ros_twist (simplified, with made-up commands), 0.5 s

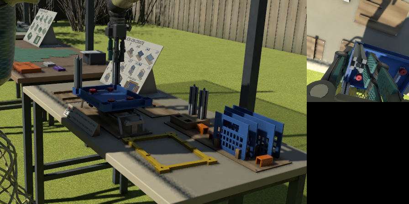R 651 119 241, 0 1 -100, 7 -100 -1, 34. Base. Camera -112 -1554 562, 48 83 -27, 87 -49 5

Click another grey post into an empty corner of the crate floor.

twist: {linear: {x: 0.053, y: -0.065, z: 0.123}, angular: {x: 0.00, y: 0.00, z: 0.00}}
gripper: {position: 0.038}
cmd_vel: {linear: {x: 0.000, y: 0.000}, angular: {z: 0.000}}
